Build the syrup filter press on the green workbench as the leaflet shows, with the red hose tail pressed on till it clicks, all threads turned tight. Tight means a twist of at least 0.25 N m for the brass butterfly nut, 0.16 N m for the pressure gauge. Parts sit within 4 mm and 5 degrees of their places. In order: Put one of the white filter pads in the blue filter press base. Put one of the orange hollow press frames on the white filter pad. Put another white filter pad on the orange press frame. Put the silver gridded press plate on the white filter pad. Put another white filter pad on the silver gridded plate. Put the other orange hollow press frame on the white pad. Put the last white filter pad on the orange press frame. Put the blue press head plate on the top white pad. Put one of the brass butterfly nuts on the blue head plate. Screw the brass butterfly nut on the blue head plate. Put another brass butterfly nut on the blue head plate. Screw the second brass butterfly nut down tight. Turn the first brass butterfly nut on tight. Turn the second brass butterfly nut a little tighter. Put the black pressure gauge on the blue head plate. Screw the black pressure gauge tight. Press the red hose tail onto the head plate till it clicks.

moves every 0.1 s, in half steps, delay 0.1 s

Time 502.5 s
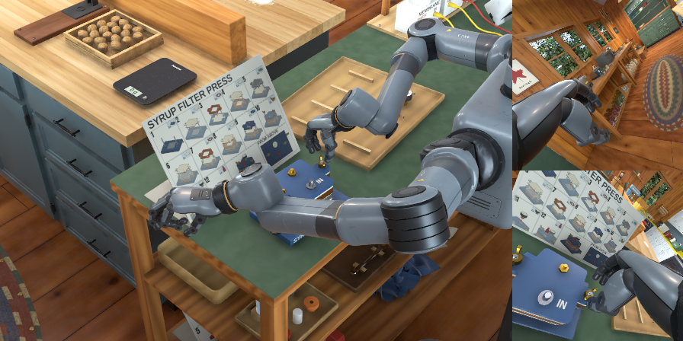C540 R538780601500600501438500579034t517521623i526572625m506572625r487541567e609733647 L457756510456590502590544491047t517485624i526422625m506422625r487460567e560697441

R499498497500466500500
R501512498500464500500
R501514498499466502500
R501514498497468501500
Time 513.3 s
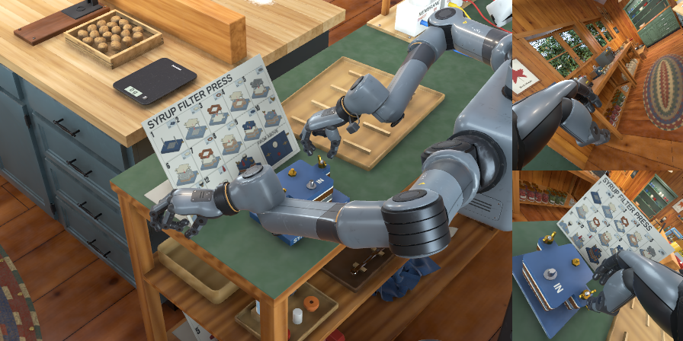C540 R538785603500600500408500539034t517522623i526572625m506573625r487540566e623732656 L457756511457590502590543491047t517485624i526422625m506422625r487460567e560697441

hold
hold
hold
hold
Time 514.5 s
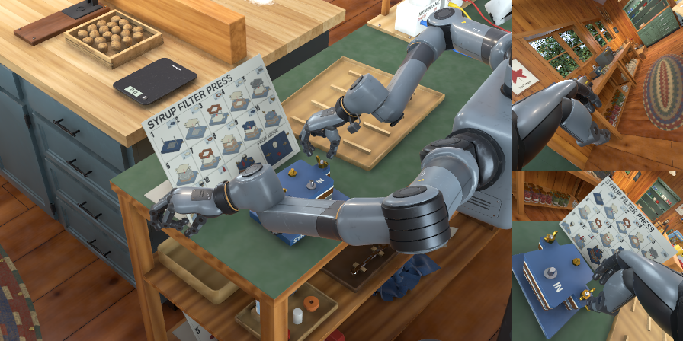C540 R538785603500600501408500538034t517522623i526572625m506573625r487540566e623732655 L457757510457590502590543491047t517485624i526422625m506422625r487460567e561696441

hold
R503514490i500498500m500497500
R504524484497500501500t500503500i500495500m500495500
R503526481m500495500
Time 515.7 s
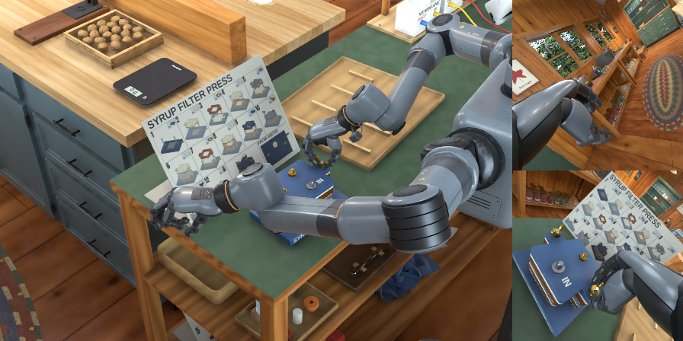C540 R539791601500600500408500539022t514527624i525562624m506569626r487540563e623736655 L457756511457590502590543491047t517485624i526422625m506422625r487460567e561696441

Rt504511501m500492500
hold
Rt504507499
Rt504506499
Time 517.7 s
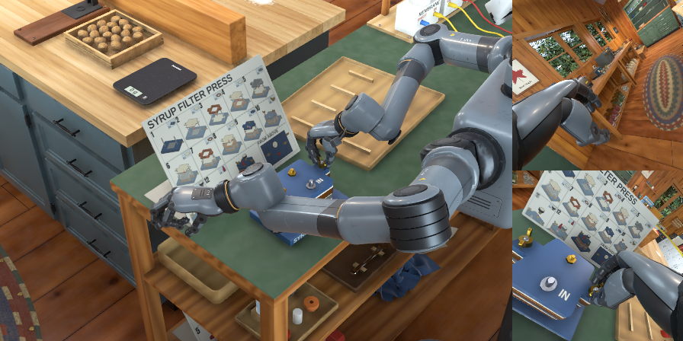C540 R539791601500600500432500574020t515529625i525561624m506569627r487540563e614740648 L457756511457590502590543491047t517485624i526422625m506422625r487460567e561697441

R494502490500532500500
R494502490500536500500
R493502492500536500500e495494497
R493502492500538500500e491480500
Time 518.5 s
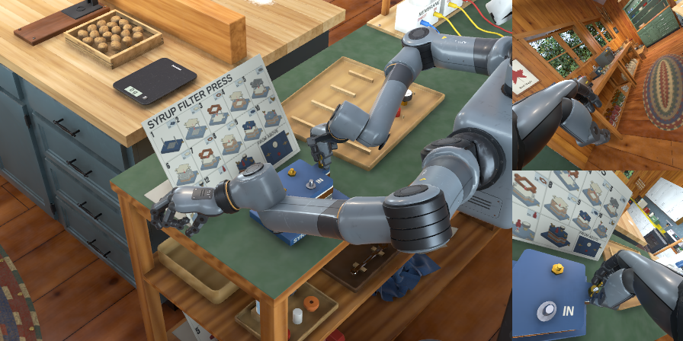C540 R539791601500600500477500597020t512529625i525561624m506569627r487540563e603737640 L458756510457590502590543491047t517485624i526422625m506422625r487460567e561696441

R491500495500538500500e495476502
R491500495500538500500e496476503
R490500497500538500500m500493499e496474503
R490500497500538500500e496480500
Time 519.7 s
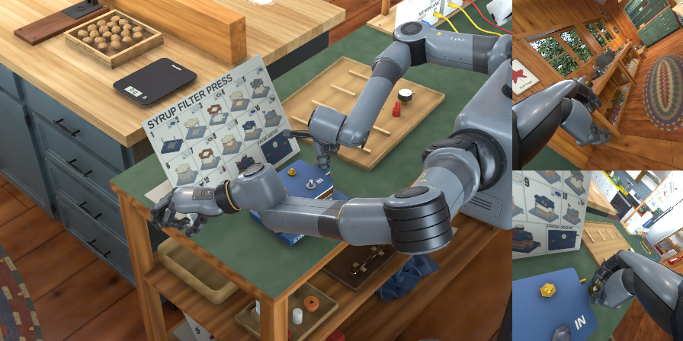C540 R539791601500600500520500598014t510530624i525562624m506560628r487540563e596729634 L458756510456590502590544491047t517485624i526422625m506422625r487460567e561696441

Re502430513
Re505424507
Re507426504
Re505428496
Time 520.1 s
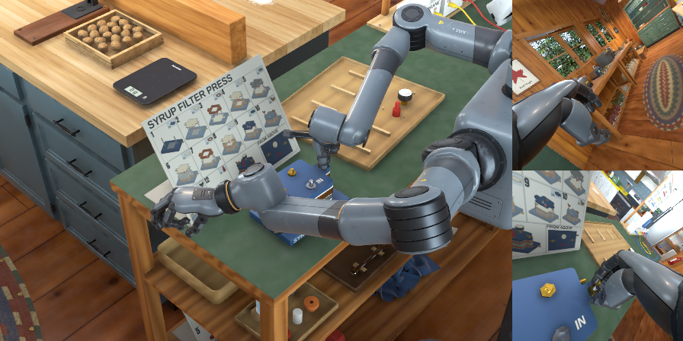C540 R539791601500600500520500598014t510530624i525562624m506559628r487540563e593714631 L458756510457590502590543491047t517485624i526422625m506422625r487460567e561697441

Rm500496500e506426490
R489500503500512500500m500495500e505448491
R489500503500526500500e507482504
R489500503499536502500m500495499e504502509
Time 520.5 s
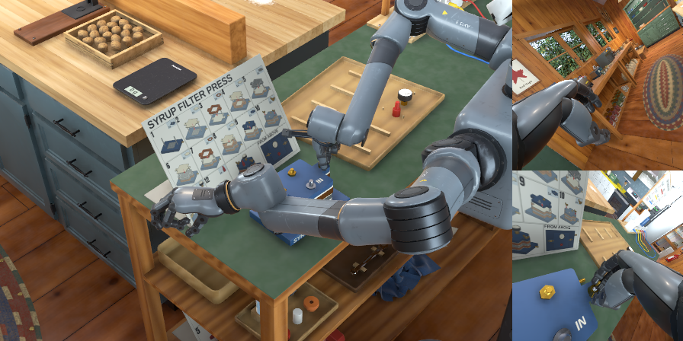C540 R539791601500600500531500595013t508530624i525562624m506558629r487540563e592704625 L458756510457590502590544491047t517485624i526422625m506422625r487460567e560696441

R491504500500536500500e498472483
R494502503500538500500e493422439
R494500503500540500500e493422423
R499502497500500500500e508498518 L500506496
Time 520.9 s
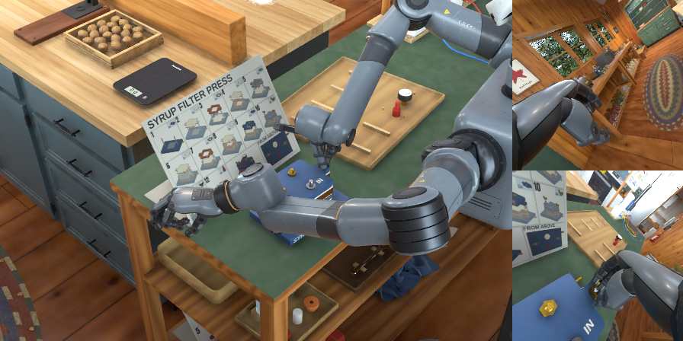C540 R539791601501600500549500587013t501530623i525560624m506559630r487540563e589692611 L457756510457590502590543491047t517485624i526422625m506422625r487460567e560697441

Ri500503501e515528563
Ri500501500m500493498
Rt515503501
hold
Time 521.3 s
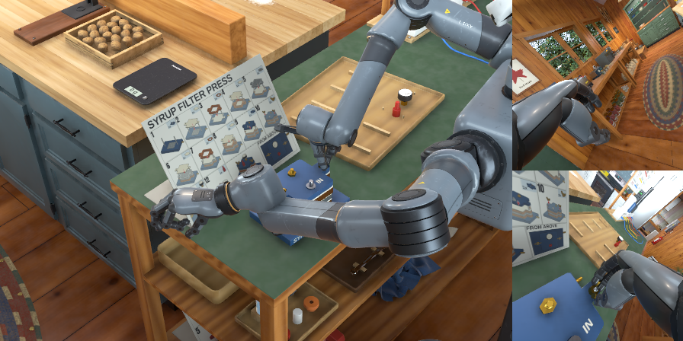C540 R539791601500600500542500591013t504529623i525560623m506557630r487540563e590696617 L458757510457590502590543491047t517485624i526422625m506422625r487460567e560697441

hold
hold
R497502496500490500500t509505500
R498502495500478500500t506502501i500501500m500498499
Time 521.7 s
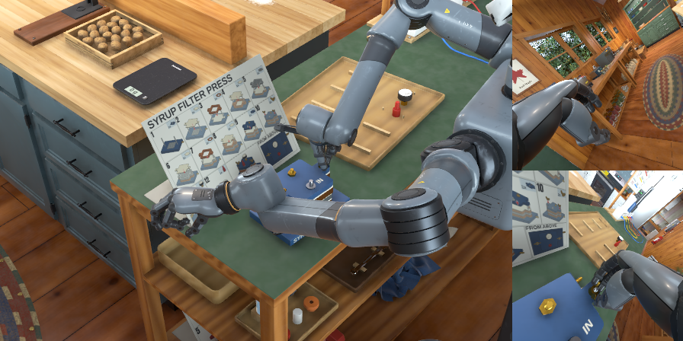C540 R539791601500600500536500593013t505529624i525561624m506557630r487540563e590695618 L458757510457590502590543491047t517485624i526422625m506422625r487460567e560697441

R497502496500486500500t499500500m500501500
Rt498498500
Rt498498499i500502500m500502500
Rt500497499i500503500m500502499
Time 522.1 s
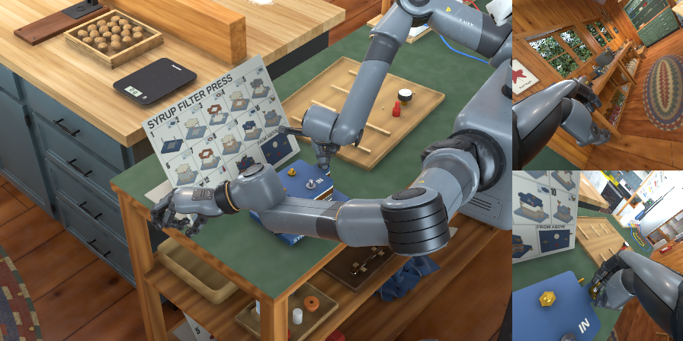C540 R539791601500600500532500595015t503528623i525561623m506559630r487540563e591695618 L457757510457590502590543491047t517485624i526422625m506422625r487460567e560696441

R499494497500500500500t500495499i500505500m500504499 L498502495500500500500
R500484496t507492500i501513501m500512496r500500502
R498472495t512489500i502521501m500518496r500500503
R499466493t514485500i503528500m500519496 L500504491
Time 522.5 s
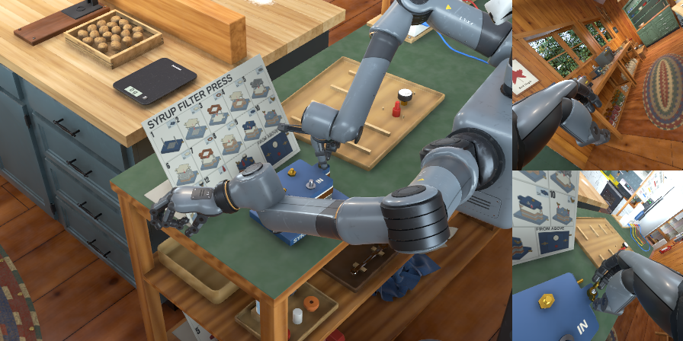C540 R539787601500600499532501595035t509520623i526573624m506569626r487540565e592693618 L457756511457590502590543491047t517485624i526422625m506422625r487460567e560696441

R499478493t511488500i502516500m500512499r500500502
Rt504496500i500503500
Rt500502501i499494501m500501500
Ri499493501m500499500
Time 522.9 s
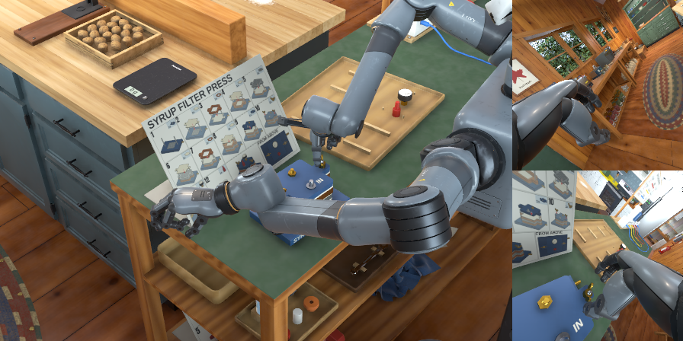C540 R539784601500600499532500595056t518511623i527586625m506581625r487540566e592691618 L457757510457590502590543491047t517485624i526422625m506422625r487460567e561696441

Ri499495500
Ri500496500
R499500497
R499500497
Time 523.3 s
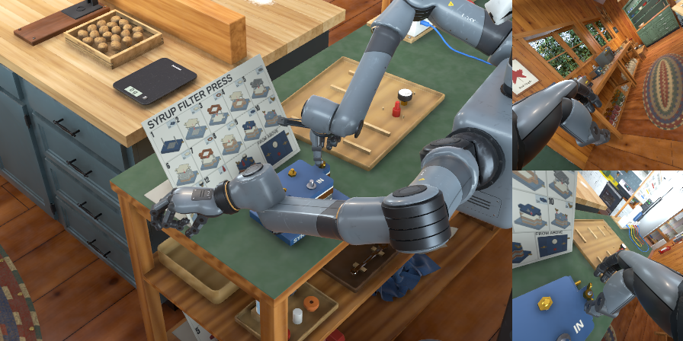C540 R539785601500600499532501595051t517513624i527581625m506580625r487540566e592691618 L457757510457590502590543491047t517485624i526422625m506422625r487460567e561696441

hold
hold
hold
hold
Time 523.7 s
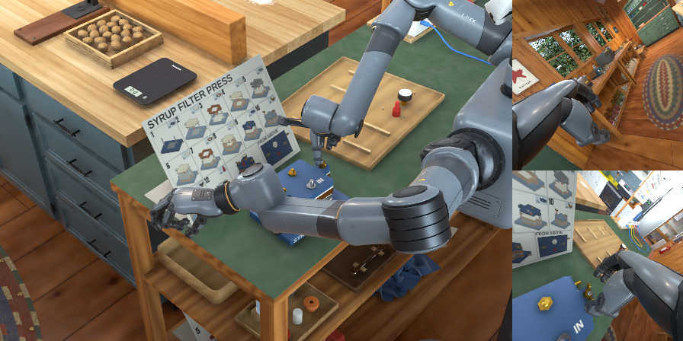C540 R539784601500600499532500595050t517513624i527580625m506580625r487540566e593691618 L457757510457590502590543491047t517485624i526422625m506422625r487460567e561696441

hold
hold
hold
hold
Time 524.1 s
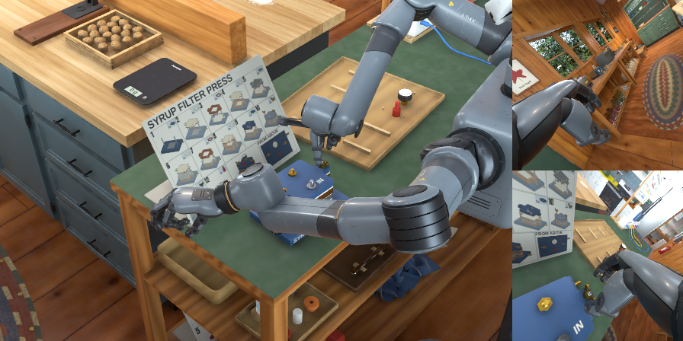C540 R539784601500600499532500595050t517513624i527580625m506580625r487540566e593691618 L457757510457590502590543491047t517485624i526422625m506422625r487460567e561696441

hold
hold
hold
hold
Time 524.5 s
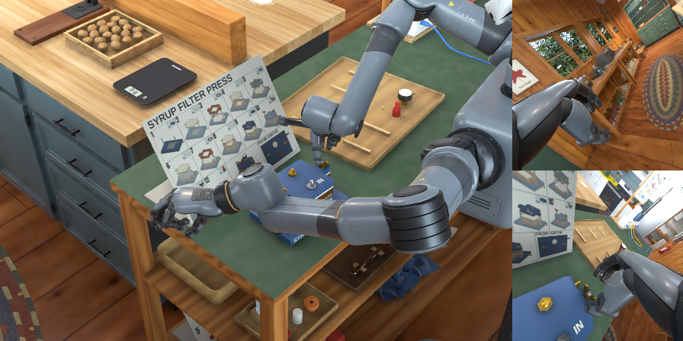C540 R539784601500600499532500595050t517513624i527580625m506580625r487540566e593691618 L457757510457590502590543491047t517485624i526422625m506422625r487460567e561696441

hold
hold
hold
hold
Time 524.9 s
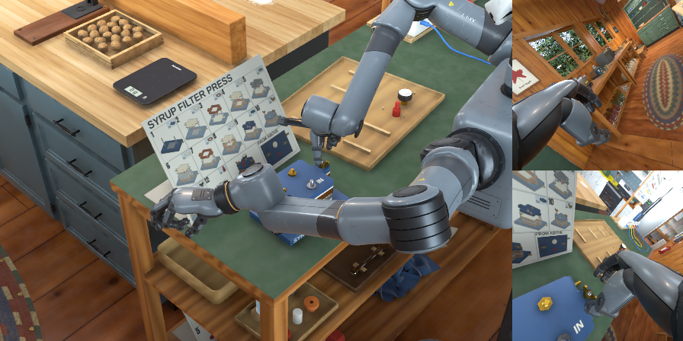C540 R539784601500600499532500595050t517513624i527580625m506580625r487540566e593691618 L457757510457590502590543491047t517485624i526422625m506422625r487460567e561696441

hold
hold
hold
hold
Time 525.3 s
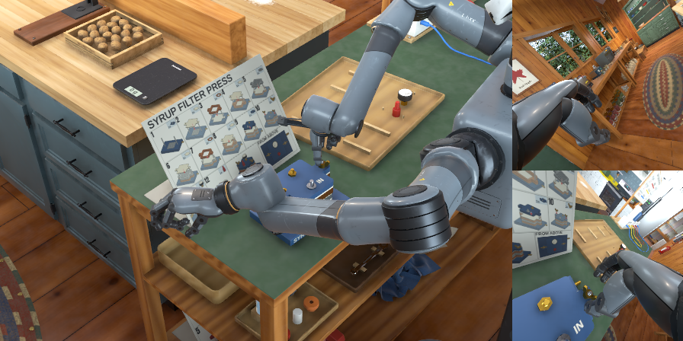C540 R539784601500600499532500595050t517513624i527580625m506580625r487540566e593691618 L457757510457590502590543491047t517485624i526422625m506422625r487460567e561696441

hold
hold
hold
hold
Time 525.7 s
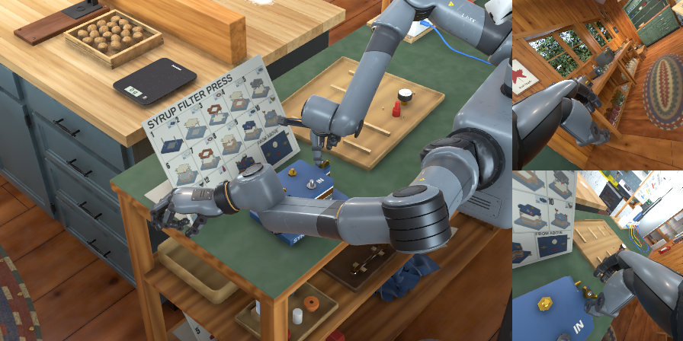C540 R539784601500600499532500595050t517513624i527580625m506580625r487540566e593691618 L457757510457590502590543491047t517485624i526422625m506422625r487460567e561696441

hold
hold
hold
hold
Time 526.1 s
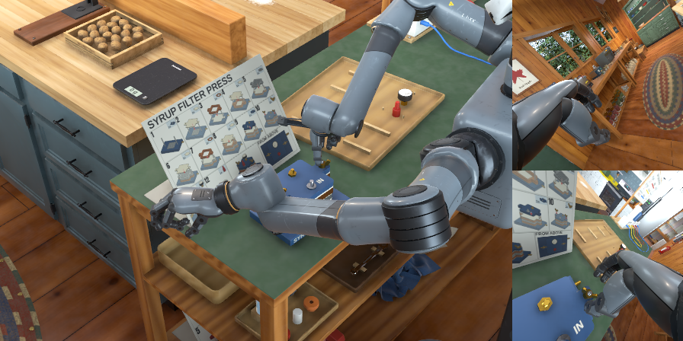C540 R539784601500600499532500595050t517513624i527580625m506580625r487540566e593691618 L457757510457590502590543491047t517485624i526422625m506422625r487460567e561696441

hold
hold
hold
hold
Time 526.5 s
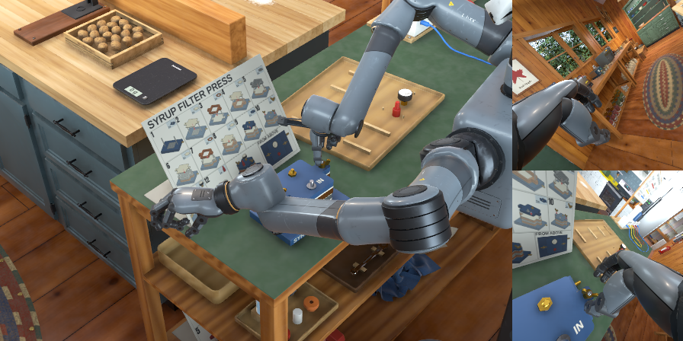C540 R539784601500600499532500595050t517513624i527580625m506580625r487540566e593691618 L457757510457590502590543491047t517485624i526422625m506422625r487460567e561696441

hold
hold
hold
hold
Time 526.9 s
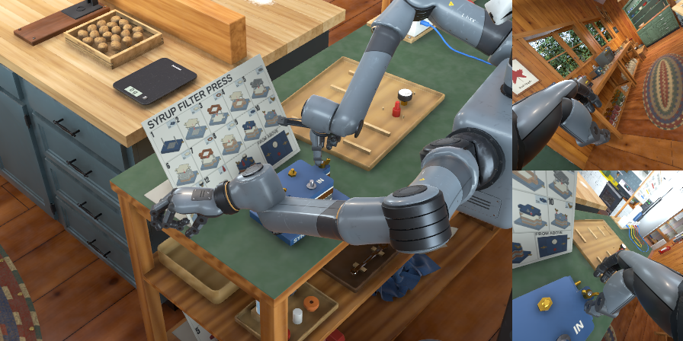C540 R539784601500600499532500595050t517513624i527580625m506580625r487540566e593691618 L457757510457590502590543491047t517485624i526422625m506422625r487460567e561696441

hold
hold
hold
hold
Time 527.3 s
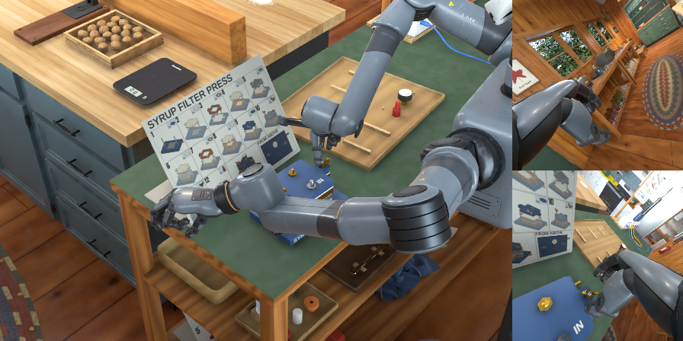C540 R539784601500600499532500595050t517513624i527580625m506580625r487540566e593691618 L457757510457590502590543491047t517485624i526422625m506422625r487460567e561696441

hold
hold
hold
hold
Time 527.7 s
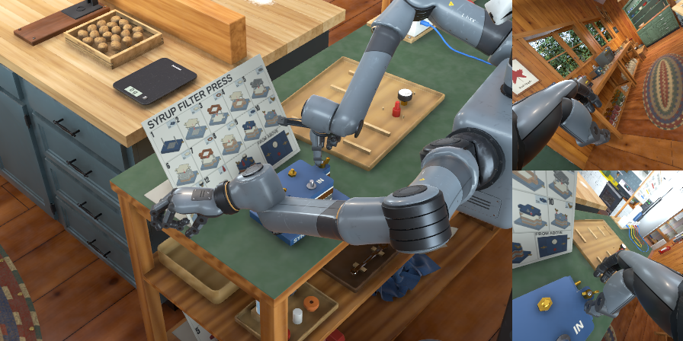C540 R539784601500600499532500595050t517513624i527580625m506580625r487540566e593691618 L457757510457590502590543491047t517485624i526422625m506422625r487460567e561696441

hold
hold
hold
hold
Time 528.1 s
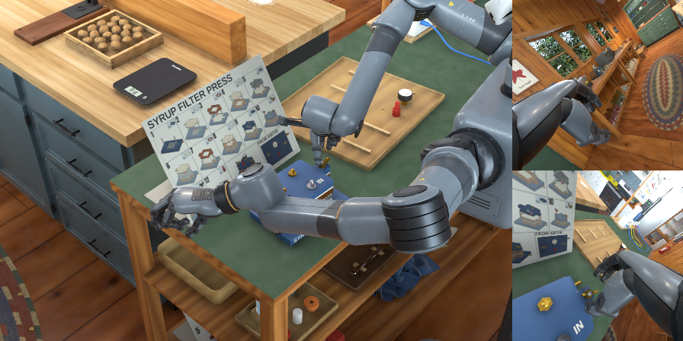C540 R539784601500600499532500595050t517513624i527580625m506580625r487540566e593691618 L457757510457590502590543491047t517485624i526422625m506422625r487460567e561696441

hold
hold
hold
hold
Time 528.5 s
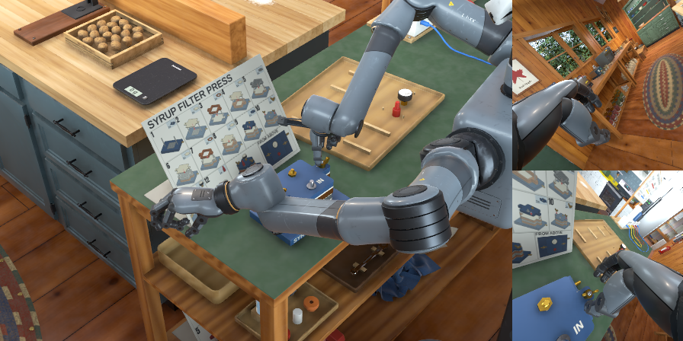C540 R539784601500600499532500595050t517513624i527580625m506580625r487540566e593691618 L457757510457590502590543491047t517485624i526422625m506422625r487460567e561696441

hold
hold
hold
hold
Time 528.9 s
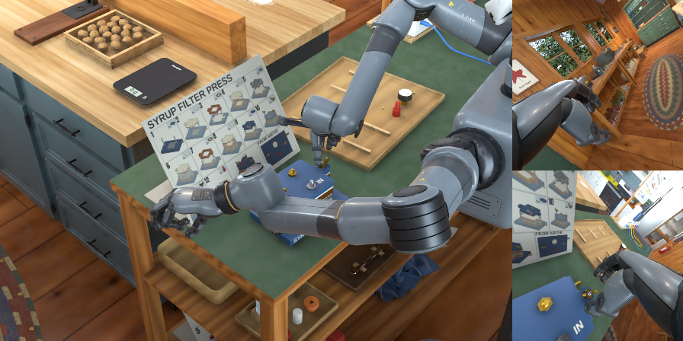C540 R539784601500600499532500595050t517513624i527580625m506580625r487540566e593691618 L457757510457590502590543491047t517485624i526422625m506422625r487460567e561696441

hold
hold
hold
hold
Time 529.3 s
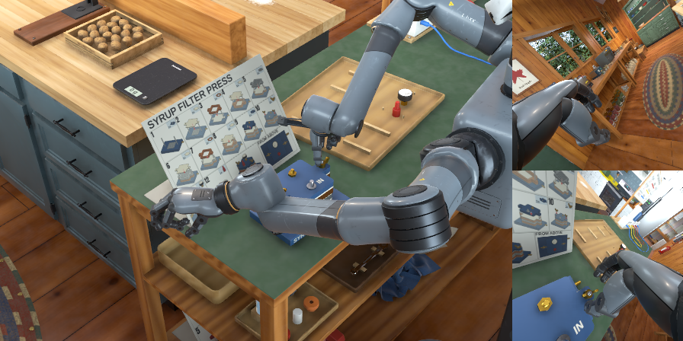C540 R539784601500600499532500595050t517513624i527580625m506580625r487540566e593691618 L457757510457590502590543491047t517485624i526422625m506422625r487460567e561696441

hold
hold
hold
hold
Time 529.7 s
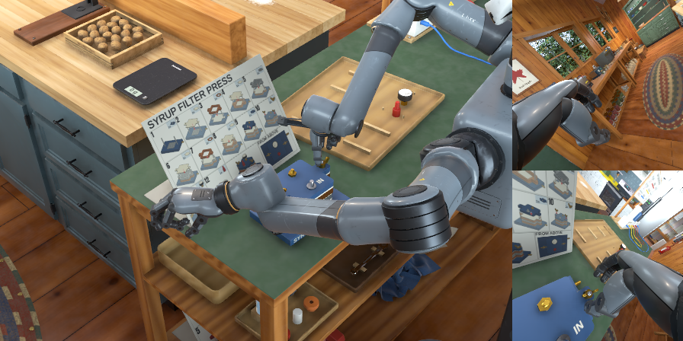C540 R539784601500600499532500595050t517513624i527580625m506580625r487540566e593691618 L457757510457590502590543491047t517485624i526422625m506422625r487460567e561696441

hold
hold
hold
hold
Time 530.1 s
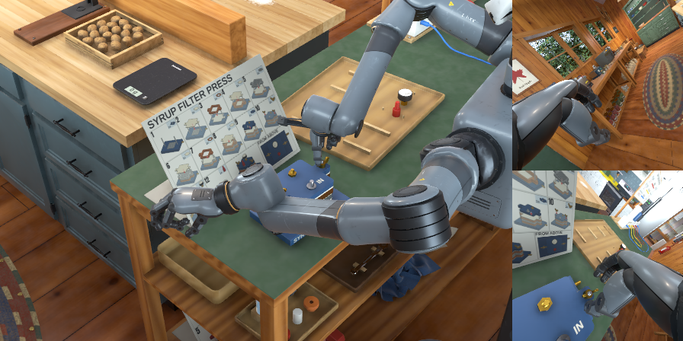C540 R539784601500600499532500595050t517513624i527580625m506580625r487540566e593691618 L457757510457590502590543491047t517485624i526422625m506422625r487460567e561696441

hold
hold
hold
hold
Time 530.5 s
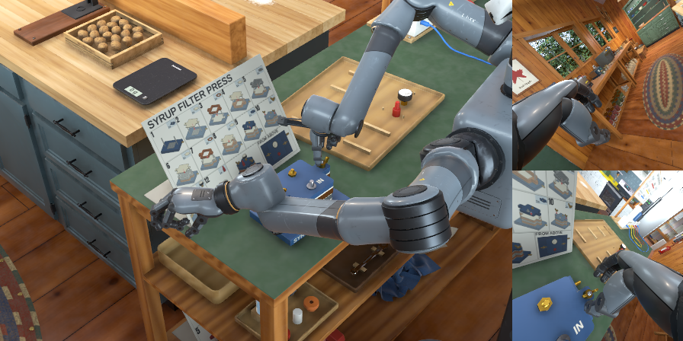C540 R539784601500600499532500595050t517513624i527580625m506580625r487540566e593691618 L457757510457590502590543491047t517485624i526422625m506422625r487460567e561696441

hold
R499500497i500499500m500499500 L499504497m500501500
R503496499500494500500t500505500i499494500m500495500 L504504500501498498500t500495500i500505500m500505500
R506490501500486500500t500510500i499490500m500495500 L510504503503496499500
R510484506500478500500i499495500m500495500 L512504507503494499500i500505500m500505500
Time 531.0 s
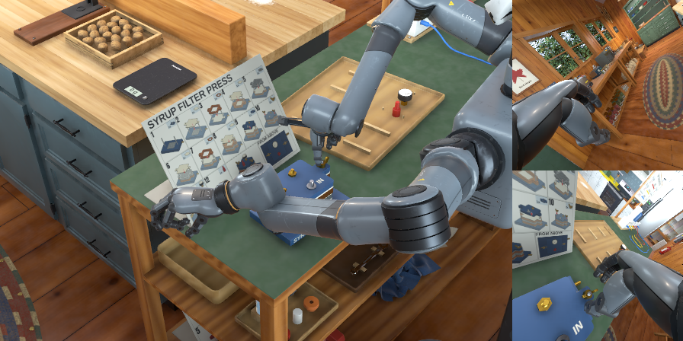C540 R539783602501600499527500596042t517517624i526575625m506576625r487540566e594690620 L458757511458591502590542493040t517482624i526426625m506426625r487460567e561696441

R512478511500470500500t500504500i500495500m500495500 L512504507502494497500t500495500i500504500m500504500
R516476513500466500500t500499500i500498500m500499500e548464545 L517504511502494497500t500496499i500501500m500502500
R517476514500464500500t500508498i499493499m500495499r500500499 L520504513505492496500t501483496i499508499m500508498r500500498
R515474515500464500500t500502500i500499500m500498500r500500501 L523506517505490496500t500498500i500501500m500501500r500499500
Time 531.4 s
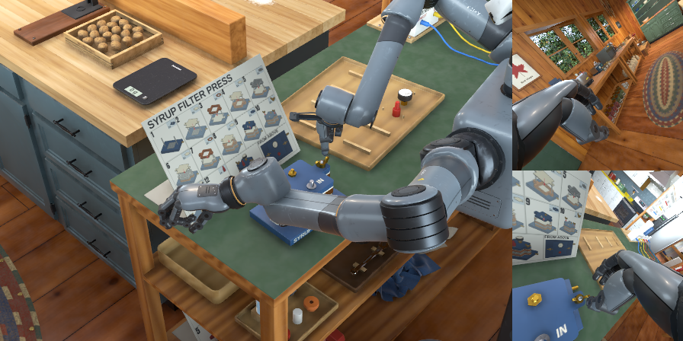C540 R543778605500600499502501600033t517522624i526570625m506572625r487540566e601683625 L462757514460592502592540499029t517475623i526429624m506430624r487460566e560696441

R515476515500464500500t500507499i500496499m500496499r500500499 L524506518505488496500t501488497i499507499m500506498r500500498
R514480517500462500500t500498500i500502500m500499500r500500501 L527508522504488493500t499507502i500498501m500497501r500500501
R511482517500464500500t500498500 L527508522504488493500
R511482517500464500500m500501501 L528510524504486493500
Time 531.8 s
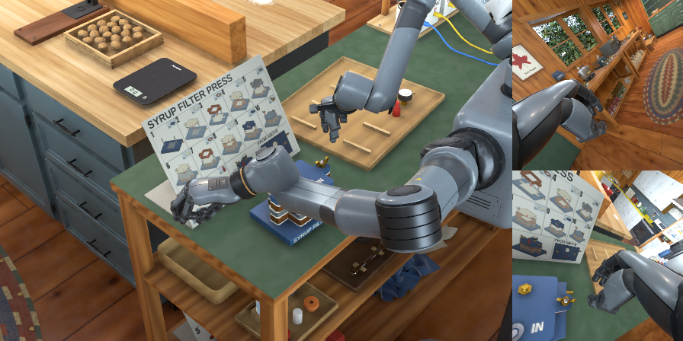C540 R546773610500600500473500596028t517525623i526569624m506569624r487540567e610678632 L468758520464593501593536508025t517473623i525432625m506431624r487460566e556697442

R512486520500464500500e573490550 L528510524504486493500i500498500
R509488521500464500500 L527508526504488493500
R509488521500464500500 L527510526504488493500
R511492522500464500500 L526512528504486493500
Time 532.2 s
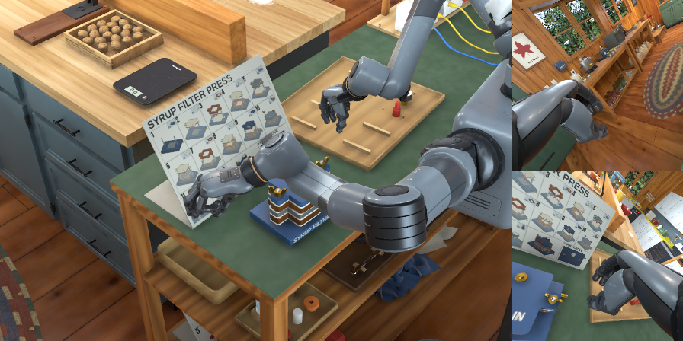C540 R548770616501600500447500585030t517524623i526570624m506570625r487540567e622675639 L475760526469595501593530519030t516476624i526430625m506430625r487460567e551700445

R510494524499464502500 L526512531504486493500
R510494524499464502500 L525512532504488493500
R508494523500462500500e581516540 L524512531504488493500
R507496524500462500500e579518535 L525512530502488492500
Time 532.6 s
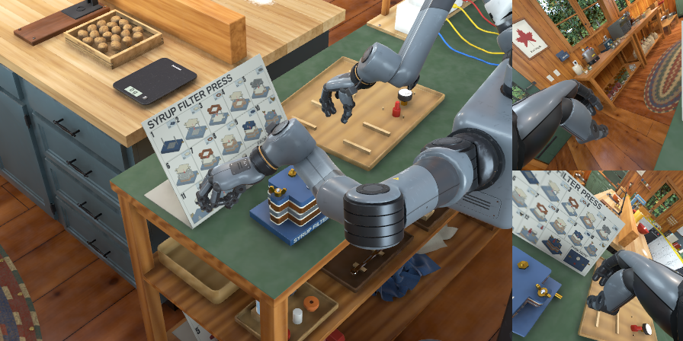C540 R550768622500600500425500566030t517524623i526570624m506570625r487540567e635677647 L481762535474597501593524529030t516476624i526430625m506430625r487460567e543702450

R508496523500464500500 L525510530501490494500
R510498524500464500500 L524510531501490494500
R509500525500464500500 L523510533502490492500
R510500524497464501500e573534525 L524512531502490492500
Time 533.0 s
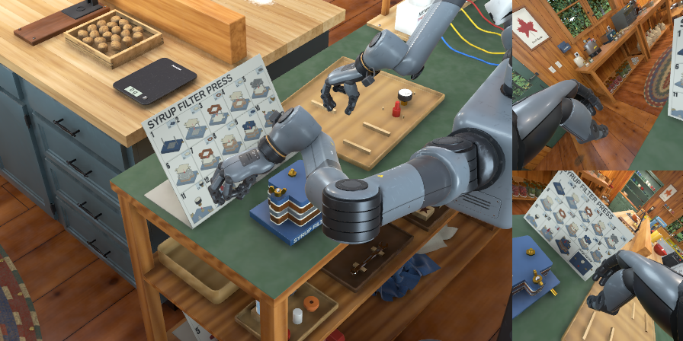C540 R552767627500600501411500546030t517524623i526570624m506570625r487540567e648680651 L486763541479598500591520536030t516476624i526430625m506430625r487460567e535705458

R511500522497464501500e570538523 L523514529501492494500e447516576
R513502521500464500500e562534516 L525514530501492494500
R514504519500464500500e555530512 L525514530500492491500
R516504516500464500500e547524506 L524516527500492491500
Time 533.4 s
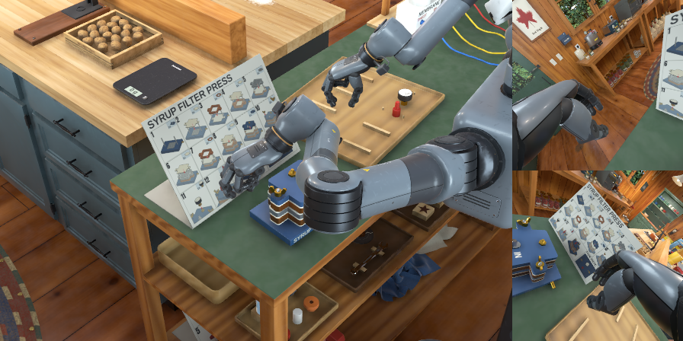C540 R555767633500600500402500519030t517524623i526570624m506570625r487540567e659686655 L491766550484599499590515542030t516476624i526430625m506430625r487460567e528707466

R516506516500464500500e538514501 L525518525501492494500
R518506512500462500500e531518501 L527520526501494494500
R519508511501462498500e526516503 L525520525501494494500
R522510510501462498500 L526522523501494494500
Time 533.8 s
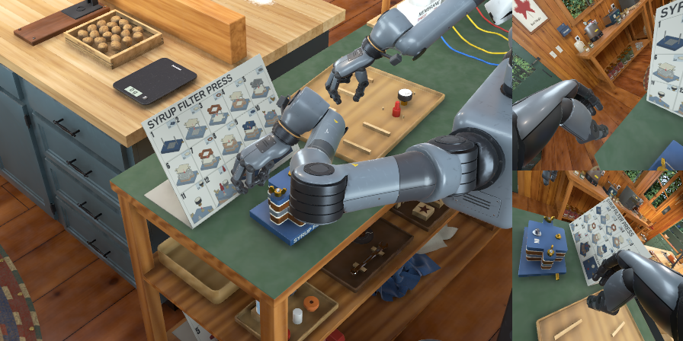C540 R559768639500600500401500487030t517524623i526570624m506570625r487540567e666689655 L498770557490599499587509548030t516476624i526430625m506430625r487460567e524710474

R523512508501464498500 L527524522499496493500
R523512508500464500500 L528526520499496493500
R526512507500462500500 L528526520501496494500
R527512506501462498500 L526526519500496496500
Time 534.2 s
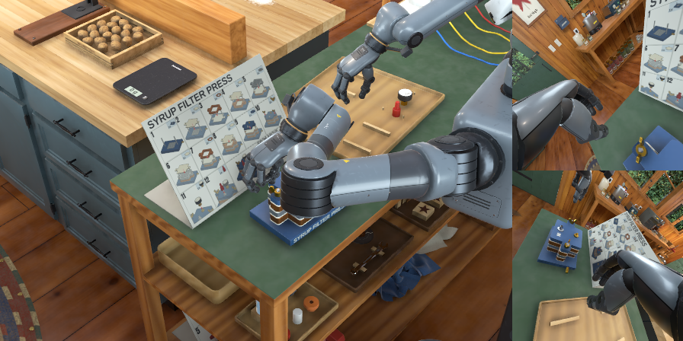C540 R563770642500600500407499463030t517524623i526570624m506570625r487540567e669690655 L504774562494600498586506550030t516476624i526430625m506430625r487460567e521714482

R529514505501464498500 L524526518500496496500e483508575
R529516505500462500500 L524526515501496494500e487494573
R529516505501462498500 L523522513500496496500
R530516503501464498500 L521522512500498496500
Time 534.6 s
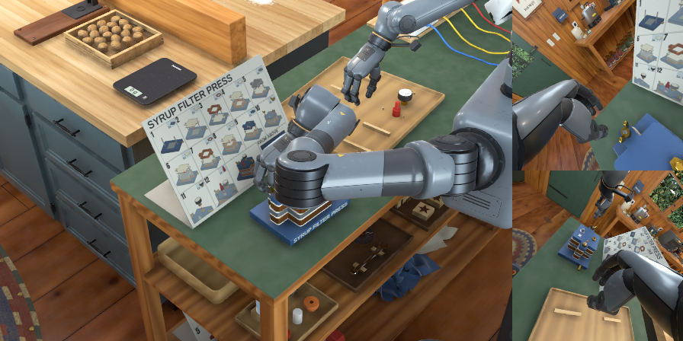C540 R570773644499600500421499438030t517524623i526570624m506570625r487540567e671693656 L509780567498600498585502553030t516476624i526430625m506430625r487460567e519714489

R529516502501464498500 L520522509500498496500
R529516502501464498500 L515518506500498496500e493508558
R527514501500468500500e484508507 L510512503e497498555
R521512500500476500500 L508510502501498498500e496492553
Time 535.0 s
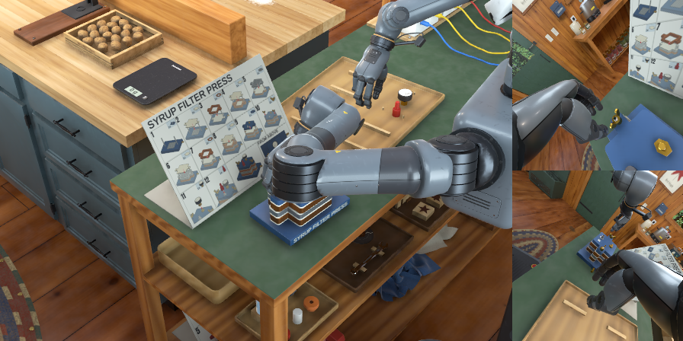C540 R577776646499600500443499418030t517524623i526570624m506570625r487540567e670695657 L514784570501600498584500554030t516476624i526430625m506430625r487460567e518715493

R514506499501484498500 L506508501e497494551
R508504498 L503506499
hold
hold
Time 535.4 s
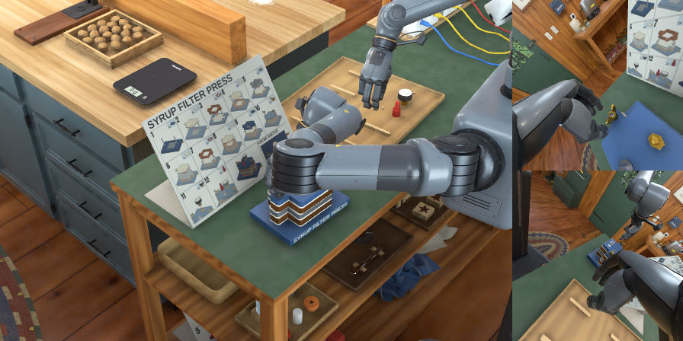C540 R578777647500600500449500414030t517524623i526570624m506570625r487540567e670696657 L515785571502600498584499555030t516476624i526430625m506430625r487460567e518713495

hold
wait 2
R501502494 L499502493
hold
R501500494
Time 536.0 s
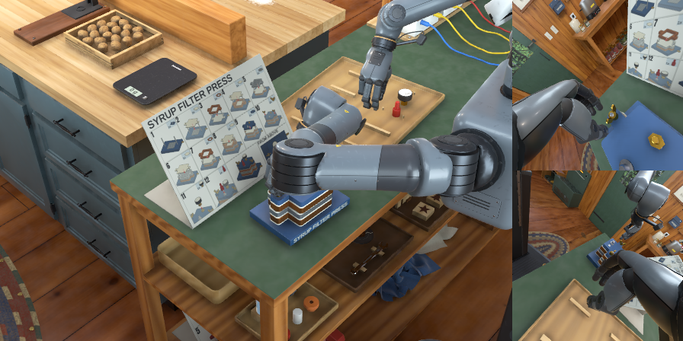C540 R578777646500600500449500414030t517524623i526570624m506570625r487540567e670696657 L515785571502600498584499555030t516476624i526430625m506430625r487460567e518713495

hold
hold
L485500485t500502500i500499500m500498500
L472502473t500506500i501494500m500494500
L461510460
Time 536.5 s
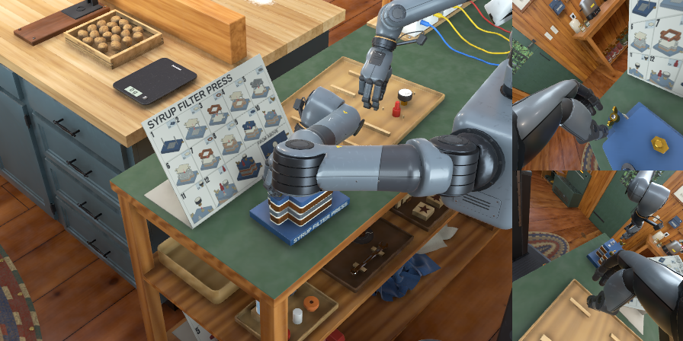C540 R578777646500600500449500414030t517524623i526570624m506570625r487540567e670696657 L511785568502600498584499555037t516479624i526427625m506427625r487460567e519713491

L456516455500500500500
L469526469
L488530489
L493522505
